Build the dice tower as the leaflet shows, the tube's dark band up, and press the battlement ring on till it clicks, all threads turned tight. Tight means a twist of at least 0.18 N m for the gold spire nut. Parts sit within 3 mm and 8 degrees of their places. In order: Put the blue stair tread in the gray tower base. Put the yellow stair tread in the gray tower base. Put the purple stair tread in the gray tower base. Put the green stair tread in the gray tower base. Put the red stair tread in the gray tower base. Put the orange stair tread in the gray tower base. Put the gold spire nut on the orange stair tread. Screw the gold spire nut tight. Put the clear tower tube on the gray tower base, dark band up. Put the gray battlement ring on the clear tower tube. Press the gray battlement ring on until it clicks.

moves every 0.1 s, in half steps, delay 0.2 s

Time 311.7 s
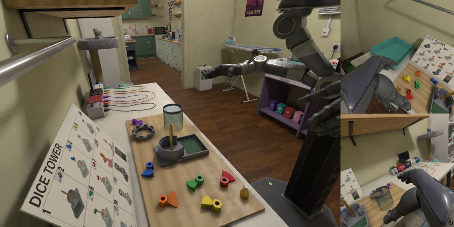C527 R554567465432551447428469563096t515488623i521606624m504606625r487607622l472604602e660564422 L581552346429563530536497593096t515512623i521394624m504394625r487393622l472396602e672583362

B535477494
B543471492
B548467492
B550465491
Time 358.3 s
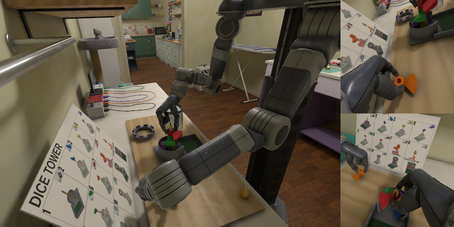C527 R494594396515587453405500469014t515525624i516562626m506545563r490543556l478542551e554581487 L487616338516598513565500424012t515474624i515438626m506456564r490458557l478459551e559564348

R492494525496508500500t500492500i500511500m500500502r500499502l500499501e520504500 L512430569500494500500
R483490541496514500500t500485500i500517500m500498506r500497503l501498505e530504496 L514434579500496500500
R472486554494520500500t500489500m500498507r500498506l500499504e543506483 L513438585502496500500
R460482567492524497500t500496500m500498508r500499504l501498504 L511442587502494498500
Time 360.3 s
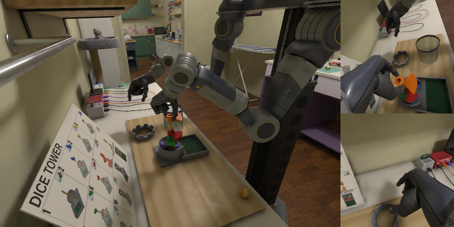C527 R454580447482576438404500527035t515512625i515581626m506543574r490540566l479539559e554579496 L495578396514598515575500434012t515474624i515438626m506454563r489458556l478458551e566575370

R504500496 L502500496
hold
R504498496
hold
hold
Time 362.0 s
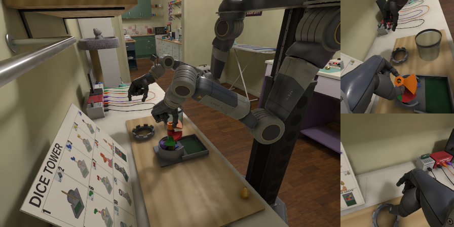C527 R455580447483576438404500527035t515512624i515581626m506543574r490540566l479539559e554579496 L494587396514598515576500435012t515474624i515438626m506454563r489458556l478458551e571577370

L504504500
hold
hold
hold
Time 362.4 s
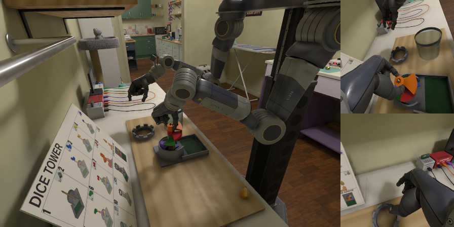C527 R455580447483576438404500527035t515512624i515581626m506543574r490540566l479539559e554579496 L495589396514598515576500435012t515474624i515438626m506454563r489458556l478458551e572577370

Lt501492498i501508498
Lt501500500i500501500
Lt500502500i500499500
Lt500503500i500497500
Lt500503500i500496500
Lt500507500i500490500m500500502r500501502l500501501
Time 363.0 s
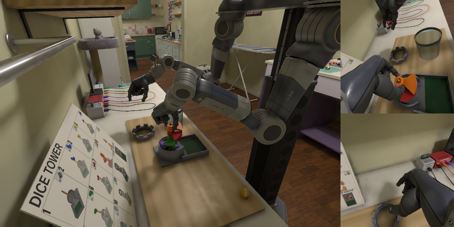C527 R455580447483576438404500527035t515512624i515581626m506543574r490540566l479539559e554579496 L495589396513598515576500435014t515475624i515437626m506454563r489458556l478458551e572577371

Lt500514500i500484499m500502506r500501504l501503503
Lt500510500m500501506l500501504
Lm500500506r500501507l500501503
Lm500500506l500499504
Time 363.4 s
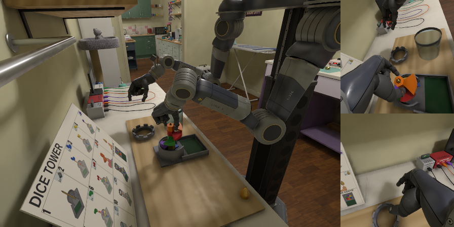C527 R455580447483576438404500527035t515512625i515581626m506543574r490540566l479539559e554579496 L495589396514598515576500435026t515482624i515427626m506455565r490459558l478459552e572577371

Lr500501505l501501505
Lm500501503
hold
Lm500500501
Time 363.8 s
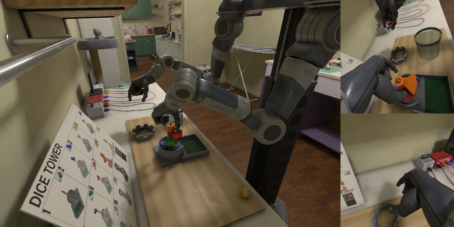C527 R455580447483576438404500527035t515512624i515581626m506543574r490540566l479539559e554579496 L495589396514598515576500435036t515488624i515419625m506456573r490460565l478460557e572577371

L504490498
L510476497
L523460494
L535446489
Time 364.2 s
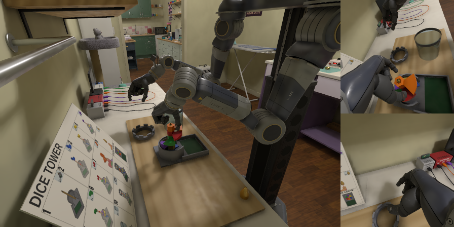C527 R455580447483576438404500527035t515512625i515581626m506543574r490540566l479539559e554579496 L495587396514598515576500435036t515488624i515419625m506456574r490460566l479461559e571577370

L552448474498496500500
L572462454496490500500
L581484436492482497500t500499500
L580510428488476495500
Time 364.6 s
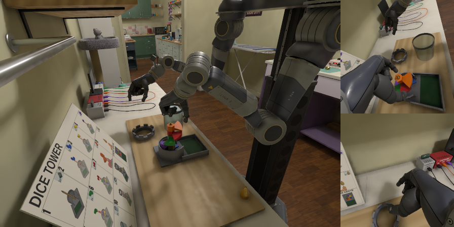C527 R455580447483576438404500527035t515512625i515581626m506543574r490540566l479539559e554579496 L504577392513598514577499437036t515488624i515419625m506456574r490460566l479461559e572577370

L571530421489470493500
L563542419489470493500
L557548418487470493500
L553550418487470493500
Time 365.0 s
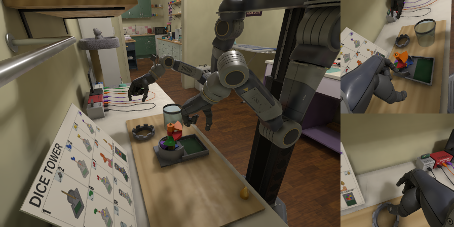C527 R455580447483576438404500527035t515512625i515581626m506543574r490540566l479539559e554579496 L520580375513599510588493454035t515488624i515419625m506456574r490460566l479461559e584581370

L555550420487472491500
L560550423487472491500
L568546427489472491500
L576542434489472491500
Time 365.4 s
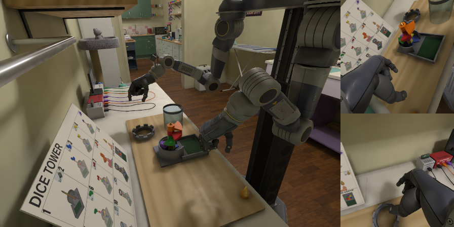C527 R455580447483576438404500527035t515512625i515581626m506543574r490540566l479539559e554579496 L532591357518598504596484475035t515488624i515419625m506456574r490460566l479461559e598583375

L572534448489474491500
L561522465493478491500
L540512481495486494500
L517506493
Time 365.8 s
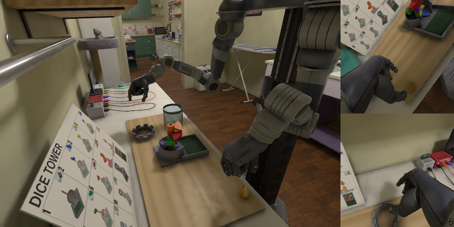C527 R455580446482576438404500527035t515512624i515581626m506543574r490540566l479539559e554579496 L548600344524597501597476497035t515488624i515419625m506456574r490460566l479461559e609582382

hold
hold
hold
L502498500
Lt500501500i500499501m500500501
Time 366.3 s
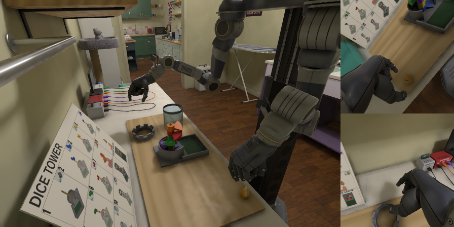C527 R455580447482576438404500527035t515512624i515581626m506543574r490540566l479539559e554579496 L551601342526597500597474501035t515488624i515419625m506456574r490460566l479461559e611582385

Lt500506501i502493502m499499512
Lt500515501i505484501m498486534
Lt500520499i506482499m499456547
Lt501518498i507483498m501443538
Lm502452517
Lm502474502
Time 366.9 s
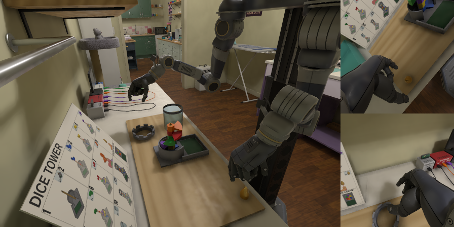C527 R455580447482576438404500527035t515512624i515581626m506543574r490540566l479539559e554579496 L551601342526597500597474501062t515501625i519404626m505444608r490460566l479461559e611582385

hold
hold
hold
hold
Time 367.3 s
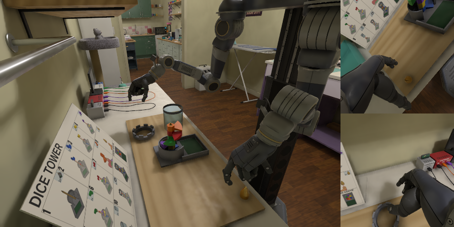C527 R455580446483576438404500527035t515512625i515581626m506543574r490540566l479539559e554579496 L551601342526597500597474501096t515512623i524394624m507395625r490460566l479461559e611582385

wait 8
L500506500t500495501i500503501m500502500
L500514500t500491501i500509501m500505500
L502516502
L502514500t499494500i500506500m500505500
L500514500502500500500t499495500i500505500m500505500
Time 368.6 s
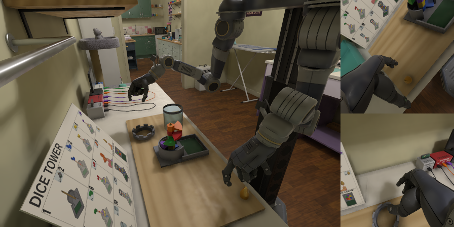C527 R455580447483576438404500527035t515512624i515581626m506543574r490540566l479539559e554579496 L551602342526597500597474501095t516507624i524398625m507396625r490460566l479461559e612582385

L500514500t499494500i500506500m500505500
L502516500t500494500i500506500m500505500
L504516500t500494500i500505500m500505500
L502514500t500494500i500506500m500505500
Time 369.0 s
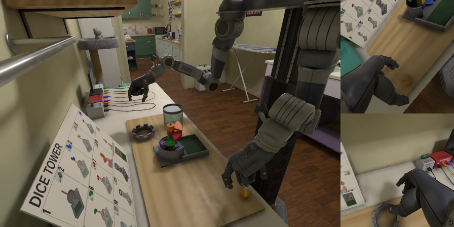C527 R455580447482576438404500527035t515512625i515581626m506543574r490540566l479539559e554579496 L551606342526597501597474501080t515500624i524407625m507402625r490460566l479461559e613581386

L502514500t500495500i500506500m500505500
L502514500t500495500i500506500m500505500
L502514500t500495500i500505500m500505500
L500516500t500495500i500505500m500505500
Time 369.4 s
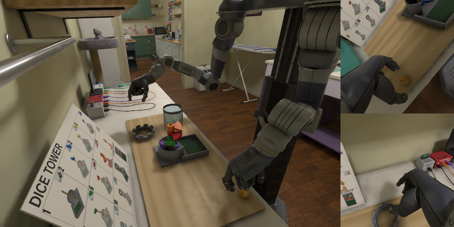C527 R455580447482576438404500527035t515512624i515581626m506543574r490540566l479539559e554579496 L551609342526597501597474501066t515493624i524414625m507408625r490460566l479461559e615581387

L502516500t500496500i500505500m500505500
L502514500t500496500i500505500m500505500
L502514500t500496500i500505500m500505500
L502514500t500496500i500505500m500505500
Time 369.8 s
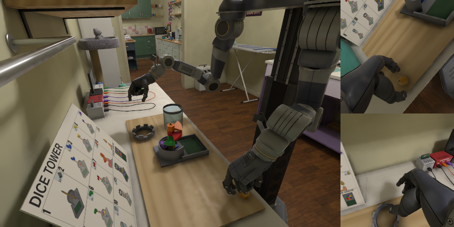C527 R455580446483576438404500527035t515512624i515581626m506543574r490540566l479539559e554579496 L551613342526597501597474501054t515487624i524420625m506415625r490460566l479461559e616580388

L502514500t500497500i500505500m500505500
L502514500t500496500i500505500m500505500
L502512500i500505500m500505500
L502510500t500496500i500505500m500505500
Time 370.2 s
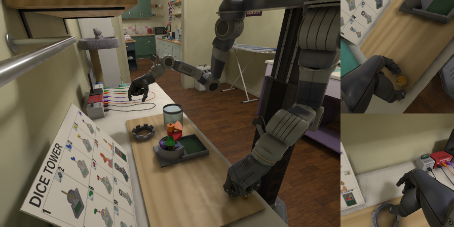C527 R455580447482576438404500527035t515512624i515581626m506543574r490540566l479539559e554579496 L551616342526597501597474501044t515483624i524427625m506421625r490460566l479461559e617580389

L502506500t500496500i500505500m500505500
L500502500t500496500i500505500m500505500
Lt500496500i500505500m500505500
Lt500496500i500505500m500505500
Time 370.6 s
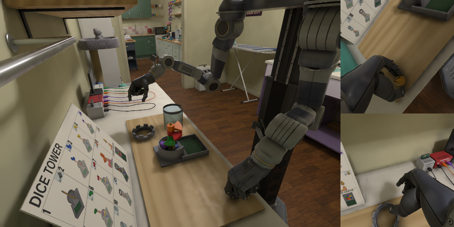C527 R455580447482576438404500527035t515512624i515581626m506543574r490540566l479539559e554579496 L551618342526597501597474501034t515479624i524433625m506427625r490460566l479461559e618580389

Lt500496500i500505500m500505500
Lt500496500i500505500m500505500
Lt500498500i500503500m500505500
Lt500501500i500500499m500505500
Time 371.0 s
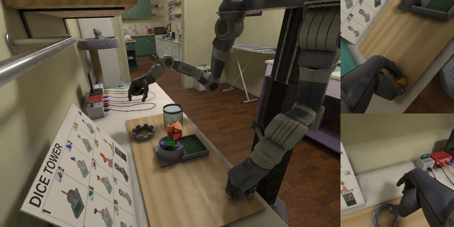C527 R455580447483576438404500527035t515512624i515581626m506543574r490540566l479539559e554579496 L551618342526597501597474501023t515474624i524438625m506433625r490460566l479461559e618580389

Lm500505500
Lt501497500i499502500m500501500
Lt501490499i499505500m500501499r500500499
L502496500500498500500t501486497i499507499m500503498r500500497l501500497
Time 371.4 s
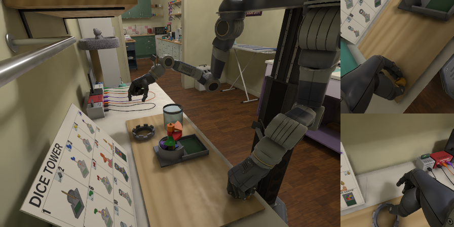C527 R455580447482576438404500527035t515512624i515581626m506543574r490540566l479539559e554579496 L551618342526597501597474501021t515475625i524439625m506438626r490460566l479461559e618580389

L500482504500490500500i499506498
L493464509500480500500t501488497i499508498m500506498r500500497
L480448520500470500500r500500497l501500497
L465440535500462500500
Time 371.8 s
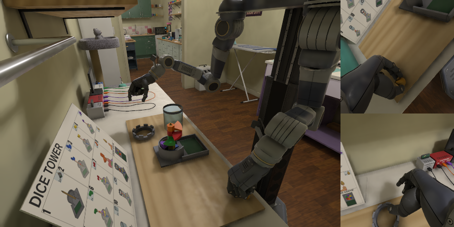C527 R455580446483576438404500527035t515512624i515581626m506543574r490540566l479539559e554579496 L551617343526597502597474504018t515472625i524440626m507438625r490460564l479461557e618580389

L450440550500458500500t501487497i498508497m499507497r500500497
L439442561500456500500t501486496r500499497l500500498
L435446565500456500500t501484496i498509497m499508497
L430450567500456500500r500499497l500499498
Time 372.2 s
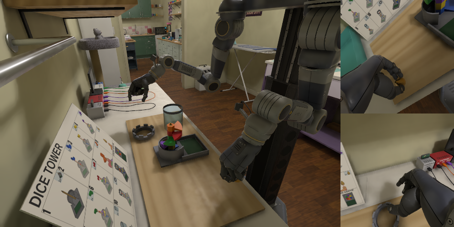C527 R455580447482576438404500527035t515512624i515581626m506543574r490540566l479539559e554579496 L543605350524597508592474530018t515472625i524441626m507438626r490460561l479461554e616581385

L428454566502456500500r500499498
L433456563502458500500
L454468544500470500500r500499499l500499499
L476482524500484500500
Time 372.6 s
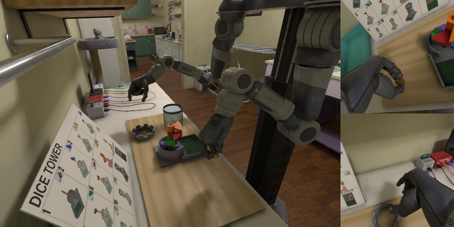C527 R455580447482576438404500527035t515512624i515581626m506543574r490540566l479539559e554579496 L527593365520597515577474558016t514472625i524443626m506438626r490459558l479460552e600583374

L487490513502490500500
L489492513502490500500t501490498i499504499r500499499l500499499
L483488513500490502500t501491498m500508497e474496518
L481486513500492502500r499499499e476496546
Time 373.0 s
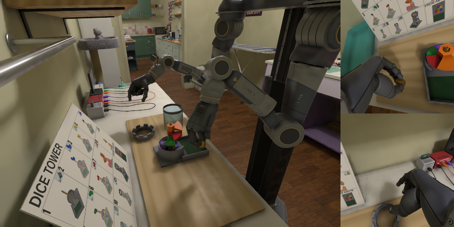C527 R455580447483576438404500527035t515512624i515581626m506543574r490540566l479539559e554579496 L520589372518597518567474570012t515469624i523445625m506439626r490458557l478459551e587582371

L485490515500492500500e481496561
L489492515500492500500e484494555
L487490517500490500500e482490549
L467480531500478500500e460476573
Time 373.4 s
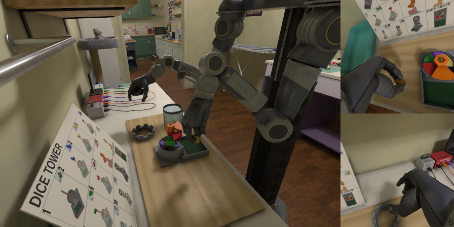C527 R455580447483576438404500527035t515512625i515581626m506543574r490540566l479539559e554579496 L515586375516597520562474574012t515469624i523445625m506439626r490458556l478458550e582581379

L444470554500464500500e438458599
L434470567500460500500e436448595
L439474563500458500500e446446576
L454482548500462500500t501489496i499504498m500509496r500499500e461452559
